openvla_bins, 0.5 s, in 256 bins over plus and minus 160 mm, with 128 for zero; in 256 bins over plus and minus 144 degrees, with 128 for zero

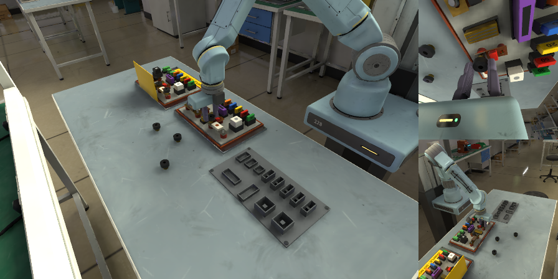R 16 -83 810, 6 76 65, 85 -38 36, 26. Base. Camera 533, -6 -76 -65

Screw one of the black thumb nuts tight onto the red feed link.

128 135 120 131 168 162 2 128 128 128
